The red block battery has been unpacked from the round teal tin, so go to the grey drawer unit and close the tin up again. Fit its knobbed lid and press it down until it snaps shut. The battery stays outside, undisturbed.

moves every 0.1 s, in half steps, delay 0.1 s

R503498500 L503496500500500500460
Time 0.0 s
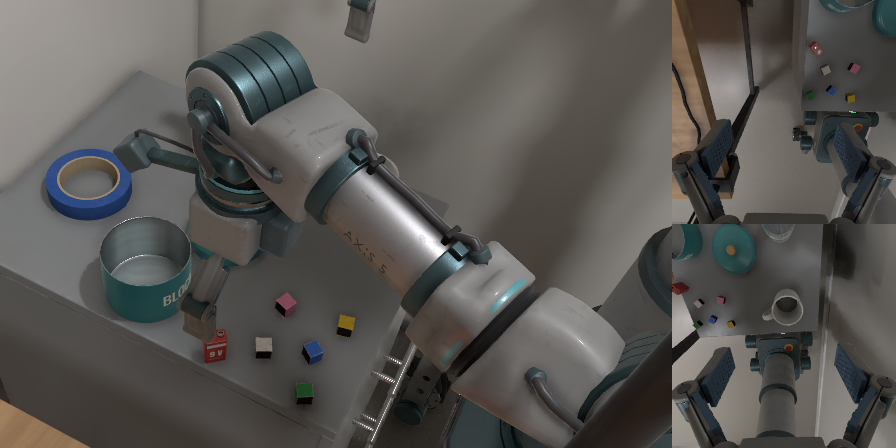C548 R530615432500600501544499590096e605579452 L499631345500600501544500590096e560580293

L500496518500502500460
L498496545500506500460
L494498572500508500460
L491498590498510501500
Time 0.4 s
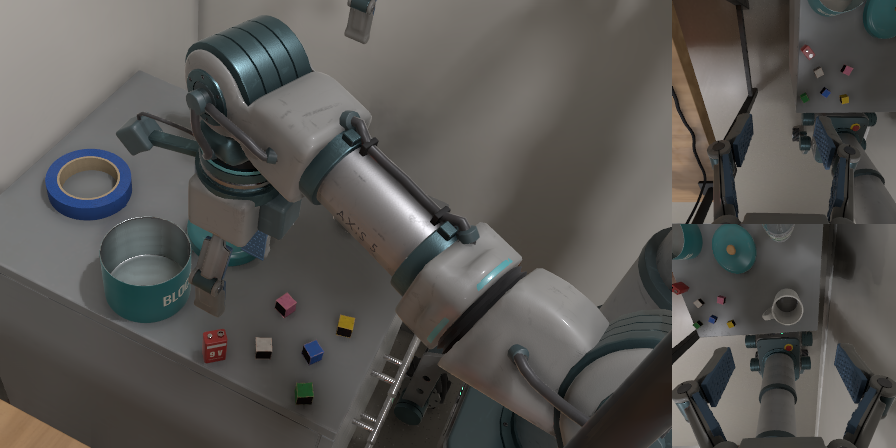C548 R530615431501600501544499590096e605579452 L498631352500600501546499589052e559581296

L493496599498512501500
L494496600500512500500
L494496600501512502500
R503496500 L496496599501512502500
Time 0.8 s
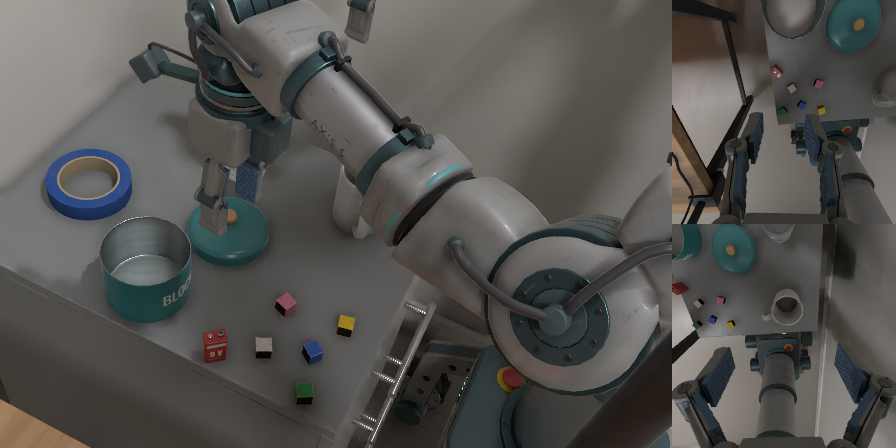C548 R530615432501600501544499590096e605579452 L496631373500600500554500584042e552581313

L496498599500512500500
L496498599500512500500
L499496599501512502500
L501496600501512502500
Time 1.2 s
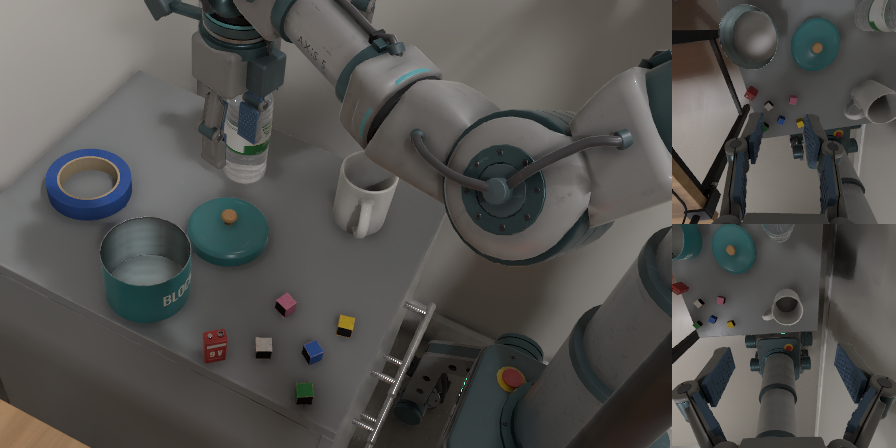C548 R530615432501600501544499590096e605579452 L494632395501600499561500579042e547577332

L502496591501512502500
L502496576501510502500
L504496549501506502500
hold
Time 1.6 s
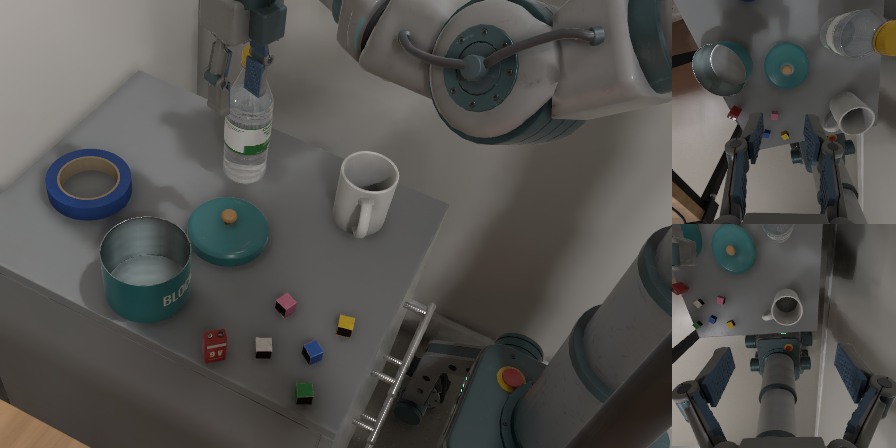C548 R530615432501600501544499590096e605579452 L494632414501600499568500574042e544570350

L503496500
L502498496
hold
hold
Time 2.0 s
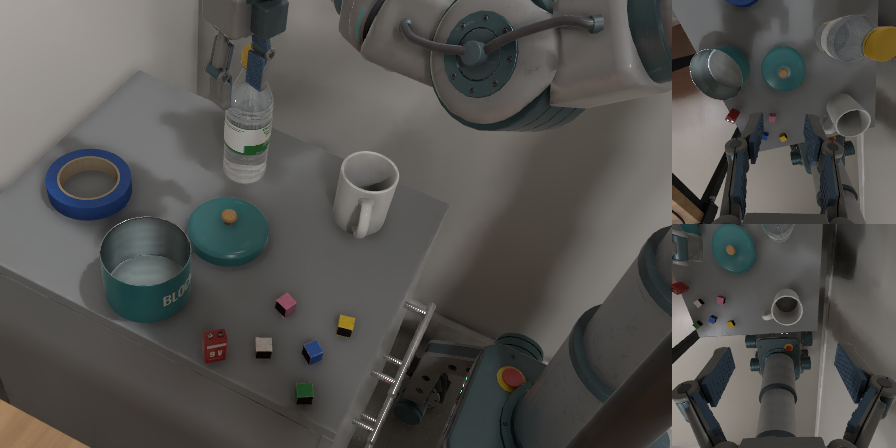C548 R530615432501600501544499590096e605579452 L494632415500600500568500573042e544568352

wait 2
L504494499
hold
L503496497
hold
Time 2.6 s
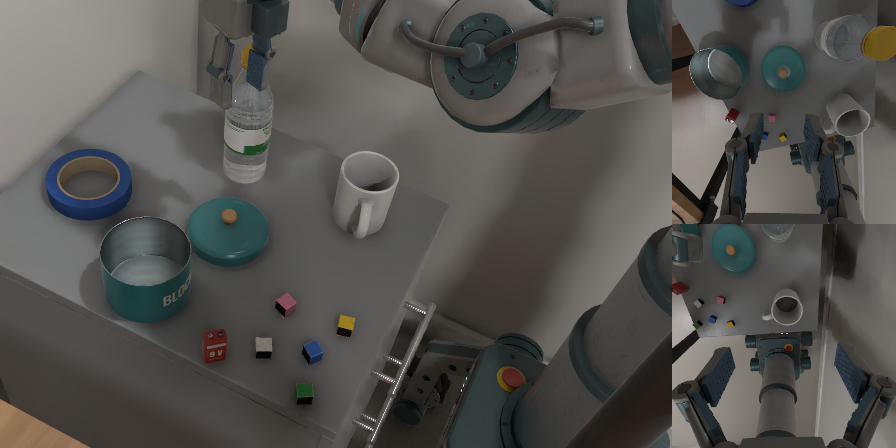C548 R530615432501600501544499590096e605579452 L494631415500600500568500573042e544569352

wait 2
R503504500e497508497 L502502499e499504506
R503518500e498522491 L502516499e501518507
R502530499e500536490 L504530499e504532507
R502538499e498542491 L503538500e502538509
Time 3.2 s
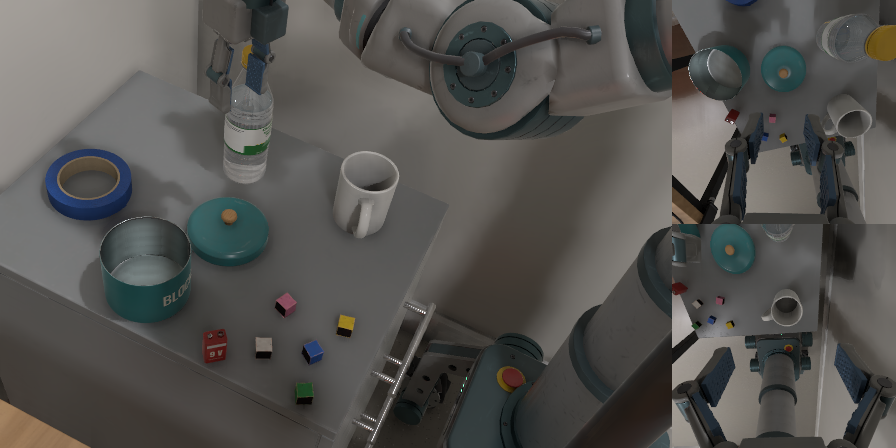C548 R531617432501600501544499590096e606581451 L494634415500600500568500573042e544571352

R502548499e500546490 L502548499e503540510
R502548499e501544492 L502548499e502540509
R502540499e498542494 L503540497e501540507
R503540500e498542494 L503538497e501540507
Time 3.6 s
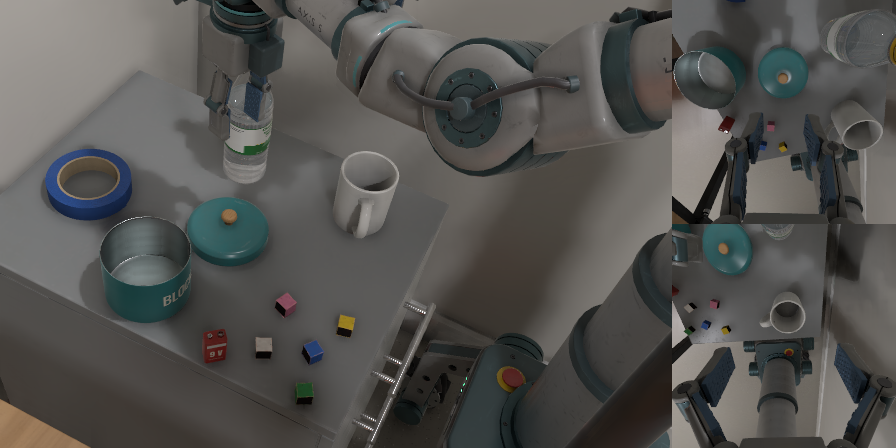C548 R530628432501600501544499590096e606591449 L494644415500600500568500573042e545581353

R503538500e498542494 L503536500e499538506
R502536499e496542495 L503536500e499538506
R502538499e498542494 L502540499e501540507
R502540499e498542494 L503540497e499540506
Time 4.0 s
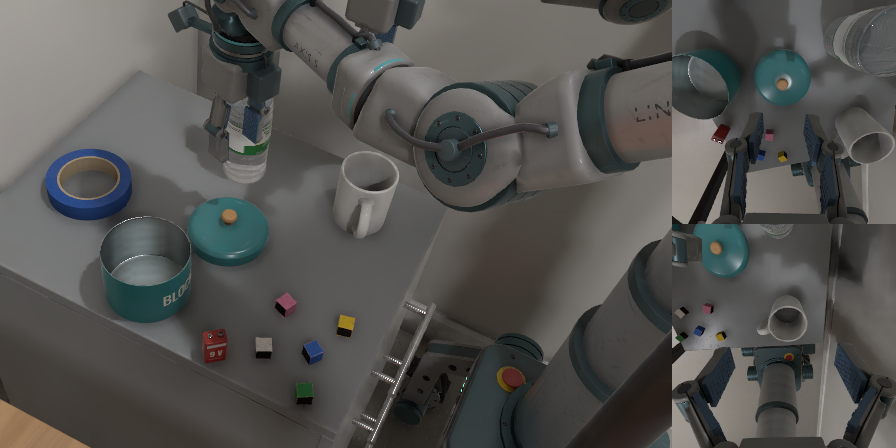C548 R531637432501600501544499590096e606601448 L494653415500600500568500573042e546590354

R502536499e497542497 L503536497e498540504
R502536499e497542497 L502536499e499540506
R502538499e498542494 L502538499e501540507
R503536500e498542494 L503536500e499540506
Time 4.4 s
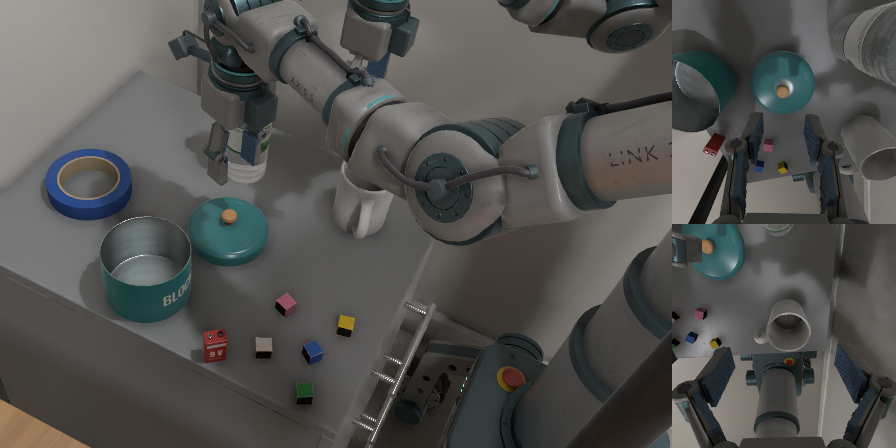C548 R531646432501600501544499590096e606611447 L494663415500600500568500573042e546600354

R503530500e495542494 L503530500e498540504
R502520499e492540494 L502520499e498540504
R500508500e494522492 Le499522506
hold
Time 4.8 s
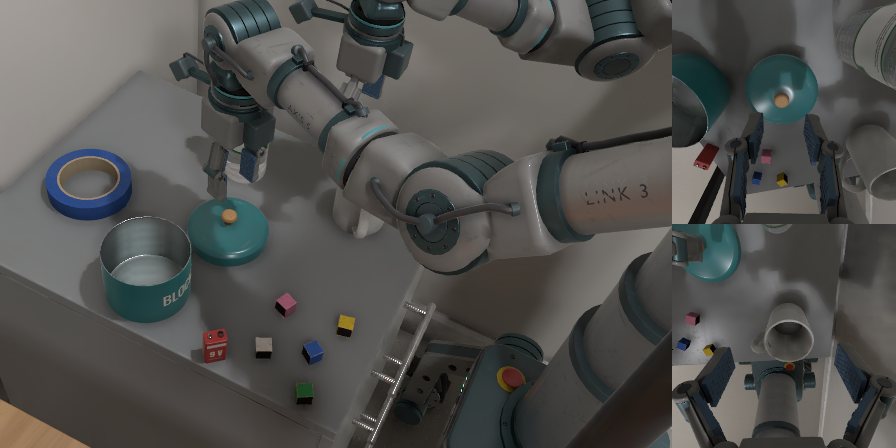C548 R531653432501600501544499590096e606621445 L494670415500600500568500573042e547610354

hold
hold
hold
L499522498
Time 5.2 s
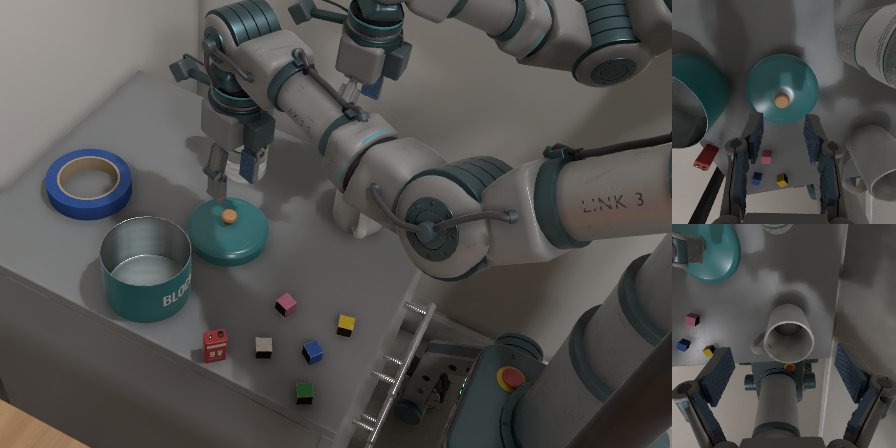C548 R531653432501600501544499590096e606621444 L494670415500600500568500573042e547611354

L497544497
L499552496
L500552497
L503542500
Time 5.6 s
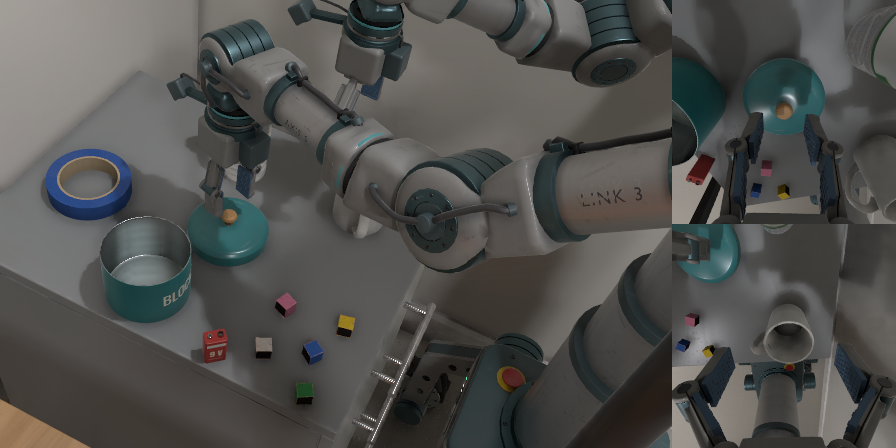C548 R530654432501600501544499590096e606621444 L494678414500600499568500573042e547609356

L503526500
L502512499
L503502497
hold
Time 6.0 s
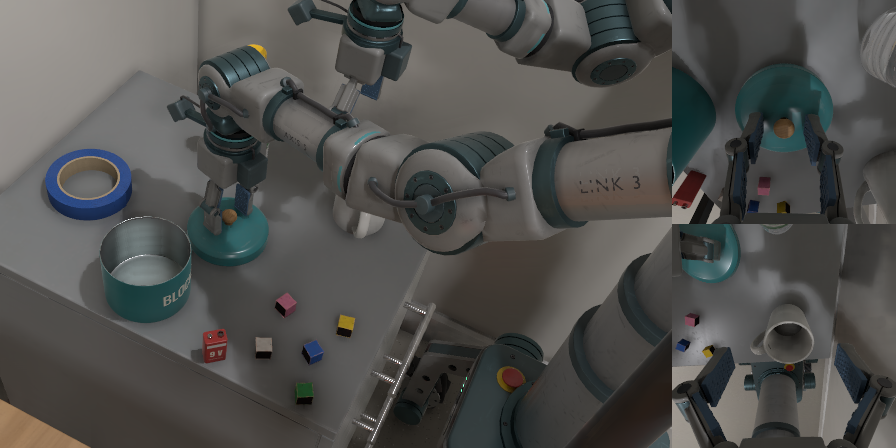C548 R530653432501600501544499590096e606621444 L494686415500600499568500573042e547608359

hold
L502496499500500500460
L502496499500500500460
L503496500500500500460
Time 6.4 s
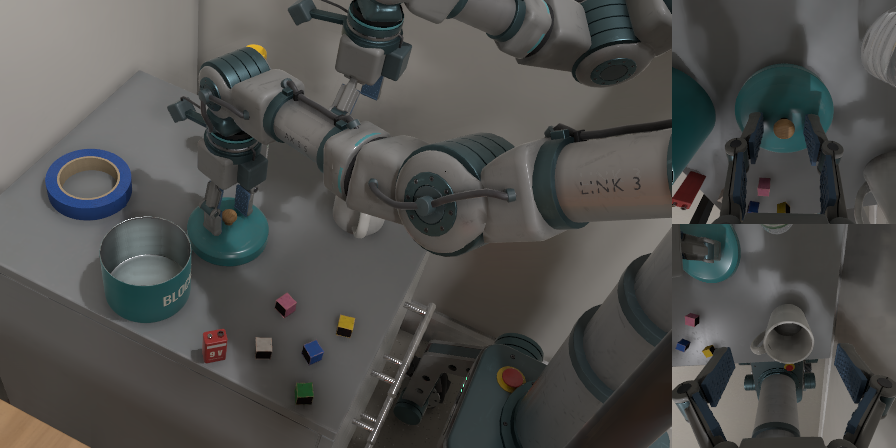C548 R530654432501600501544499590096e606621444 L494686415500600500568500573040e547608359

hold
L503496497
hold
L502492499
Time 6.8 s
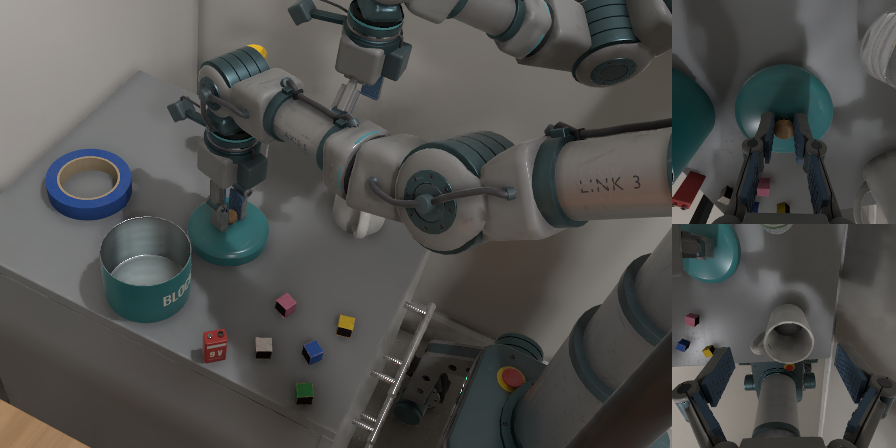C548 R530654432501600501544499590096e606621444 L494686415500600500568500573019e547608359

L502474499
L500450497
L493424495
L484406493
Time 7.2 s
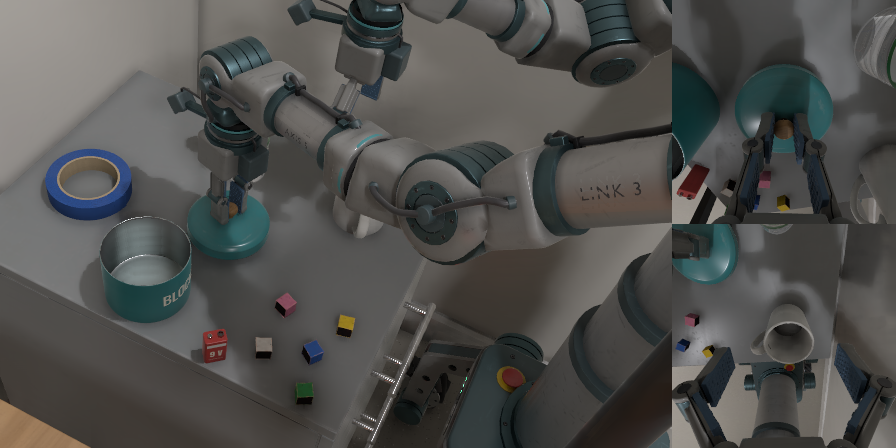C548 R530654432501600501544499590096e606621444 L494681415500600500568500573019e547609356

L470404483
L454414465
L440442446
L435474427
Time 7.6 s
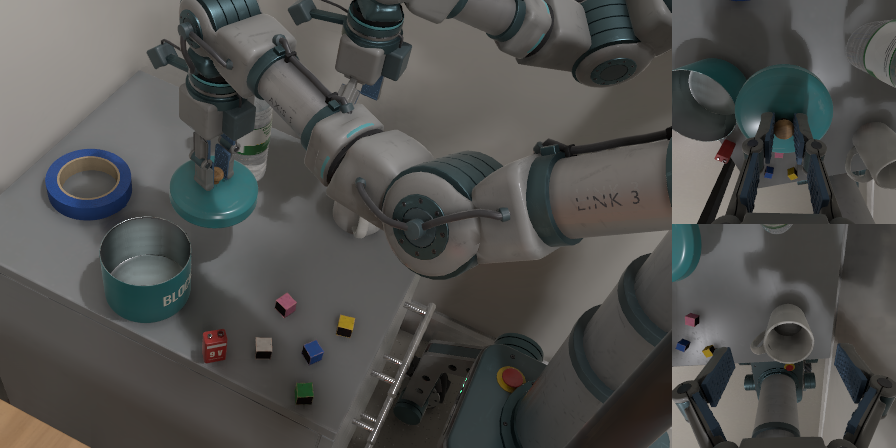C548 R531654432501600501544499590096e606621444 L487661411500600500568500573019e543608352

L441496422
L452508426
L468510441
L481506461
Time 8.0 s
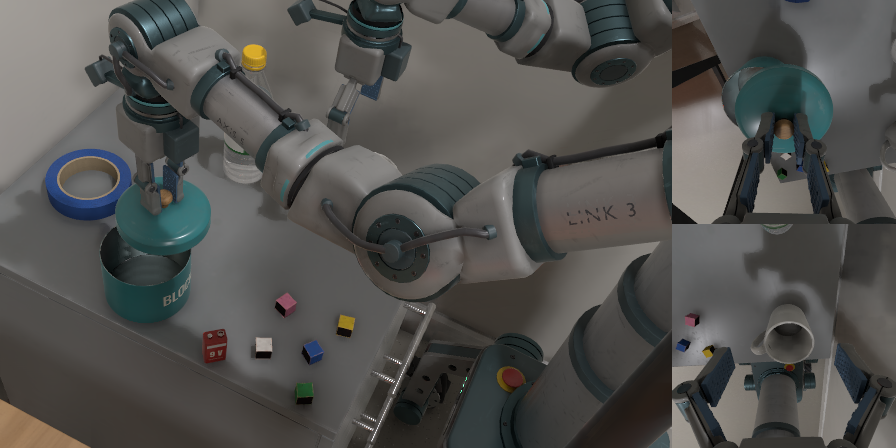C548 R530654432501600501544499590096e606621444 L474660394500600500568500573019e536606344

L492502481
hold
hold
hold
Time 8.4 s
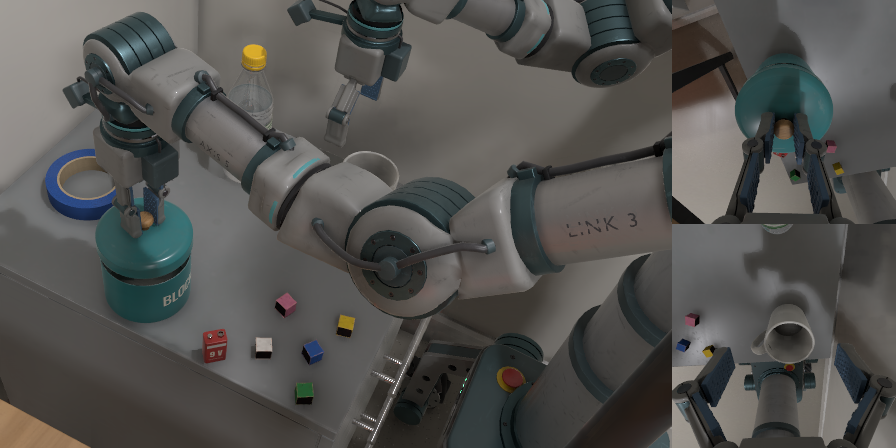C548 R530654432501600501544499590096e606621444 L471661389500600500568500573019e535606341

hold
hold
L504494502
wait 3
L503508500
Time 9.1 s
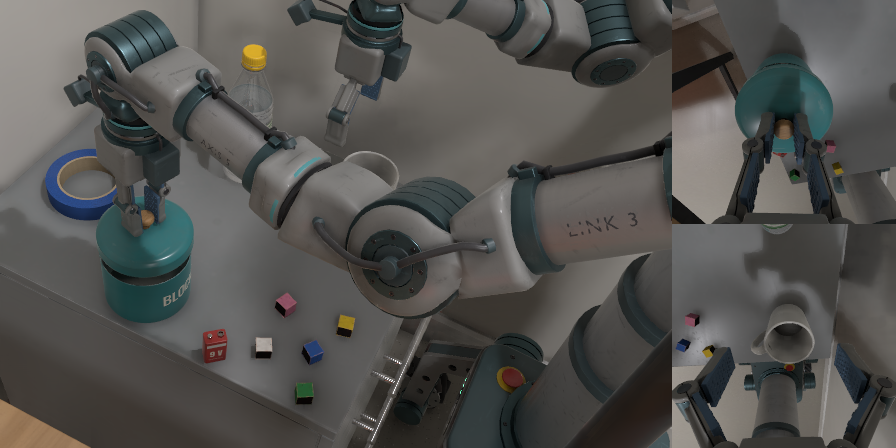C548 R530654432501600501544499590096e606621444 L471661389500600500568500573019e535606341

L503518500
L503518500
L502514499501500502500
L503512500
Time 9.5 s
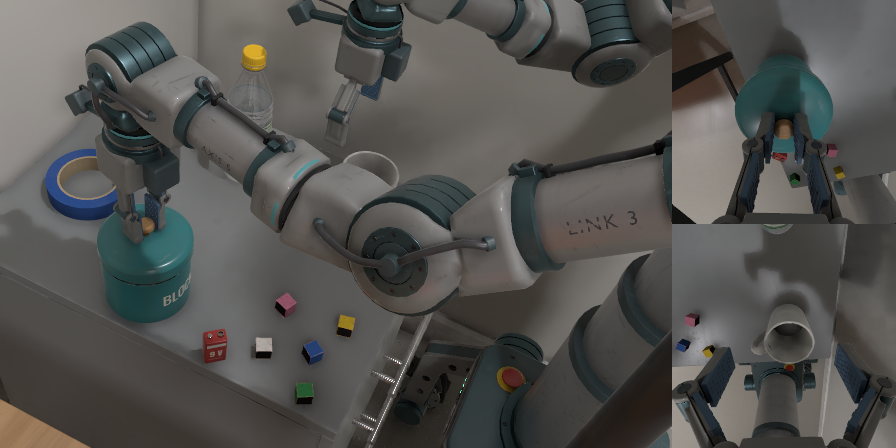C548 R530654432501600501544499590096e606621444 L471665389500600499568500573019e536606342

L504512499
L503512500
L503512500
L503512500
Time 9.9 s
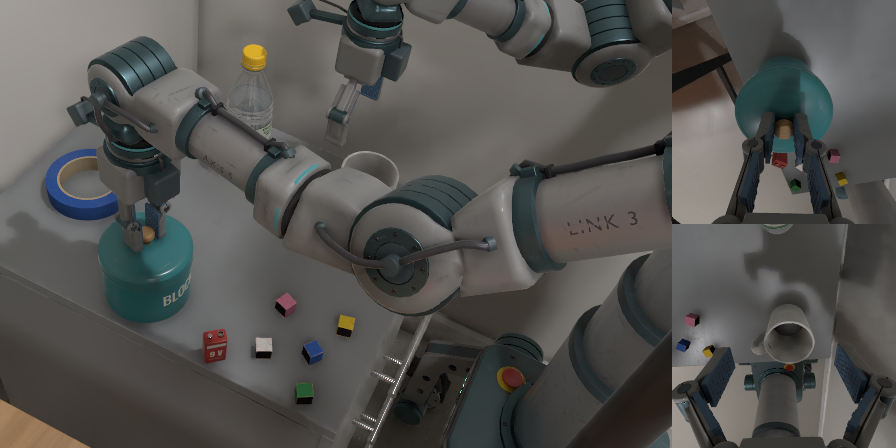C548 R530654432501600501544499590096e606621444 L471669389500600500568500573019e536606342

L504514499
L504514499
hold
hold
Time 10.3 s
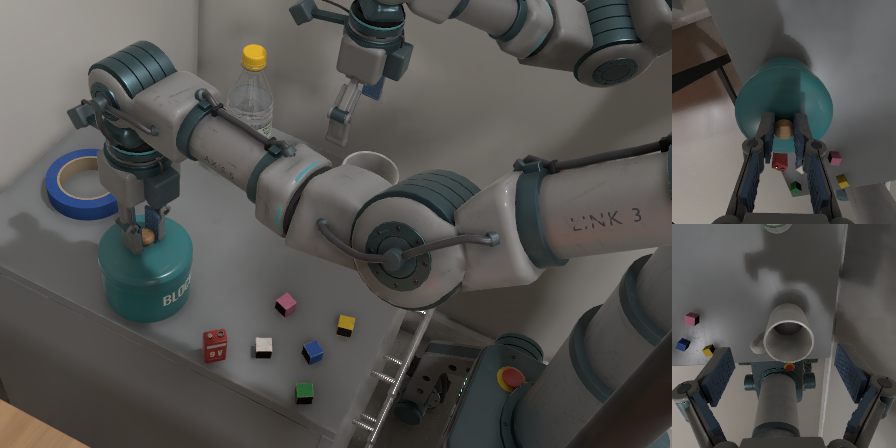C548 R531653432500600501544499590096e606621444 L471669389500600500568500573019e536605343

L504512499500500500540
R500498500 L504508499500500500540
L504506499500500500540
L503500500500500500540
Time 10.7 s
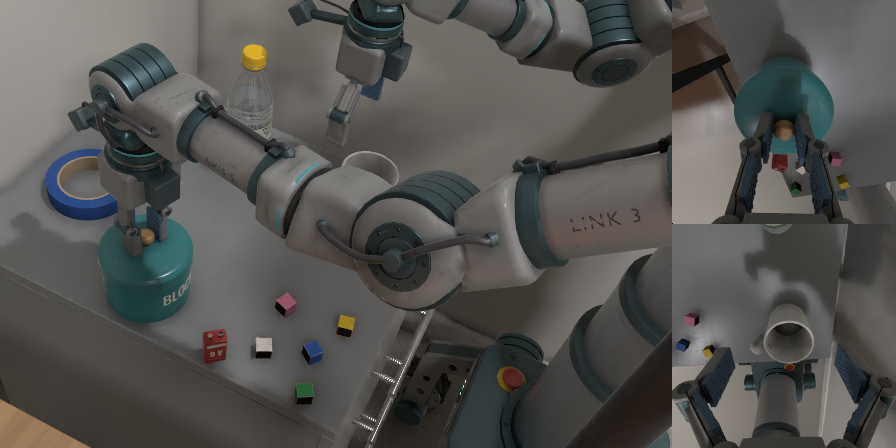C548 R531654432501600501544499590096e606621444 L471670389500600500568500573027e536606343

L503498500500500500525
L503492500
hold
L502490499
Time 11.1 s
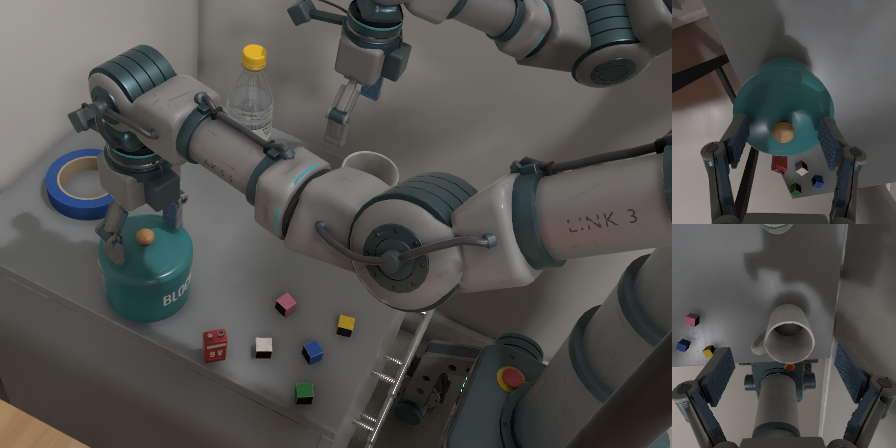C548 R530654432501600501544499590096e606621444 L471670389500600500568500573070e536606343

L504474499
L504454499
L508430494
L512412490
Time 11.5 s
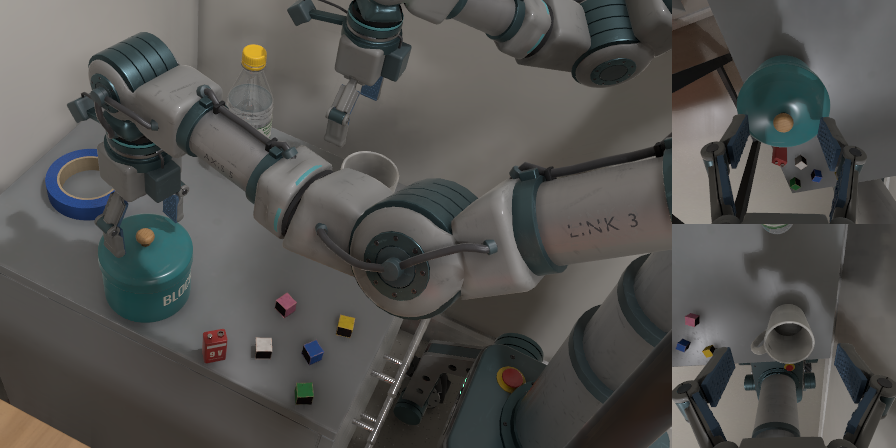C548 R530654432501600501544499590096e606621444 L471665389500600500568500573070e536606341

L520414484
L525426477
L517456483
L507484496
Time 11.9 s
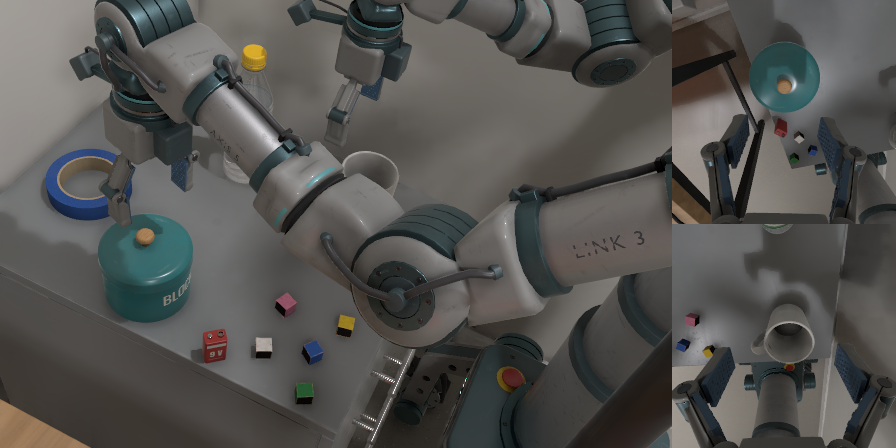C548 R530654432501600501544499590096e606621444 L475648386499600501568500573070e537608335

L503496500
hold
hold
hold
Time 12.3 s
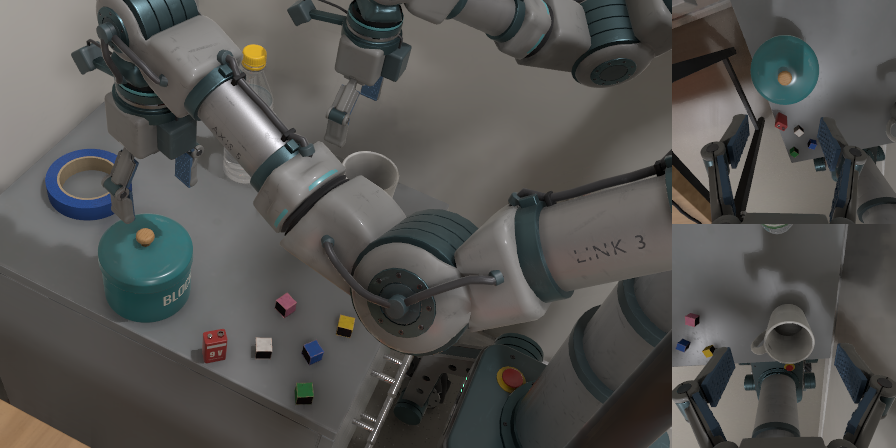C548 R530654432501600501544499590096e606621444 L475646385500600500568500573070e537608335

hold
hold
hold
hold
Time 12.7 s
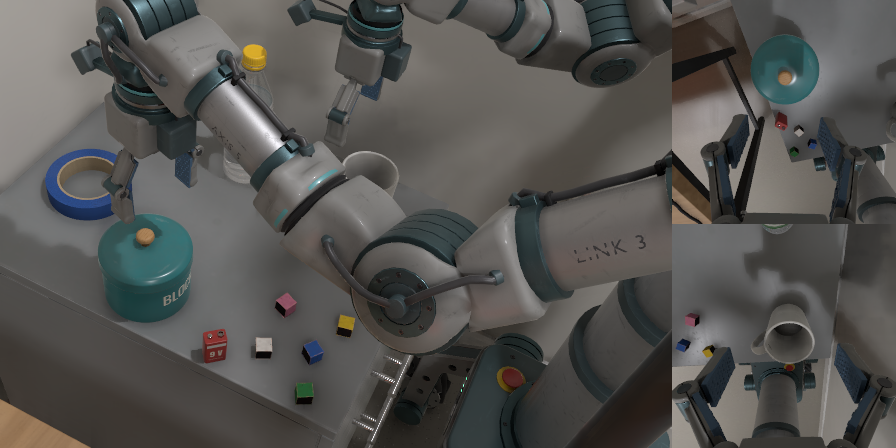C548 R530654432501600501544499590096e606621444 L475646385500600500568500573070e537608335

hold
hold
hold
hold
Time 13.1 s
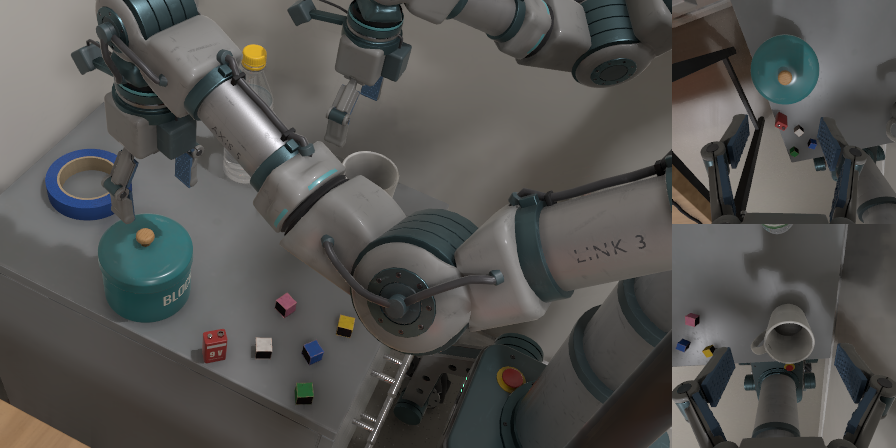C548 R530654432501600501544499590096e606621444 L475646385500600500568500573070e537608335

done
